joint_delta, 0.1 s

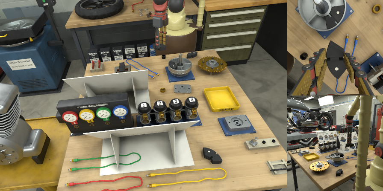R joints -2 -1 28 97 0 56 -72, 538 20 215, 1 -1 -100, 96 -27 1, 40. Torso joints 255. Base. Camera 1583 341 810, -66 -30 -69, -35 93 -8

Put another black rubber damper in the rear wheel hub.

R441476505526505496399491
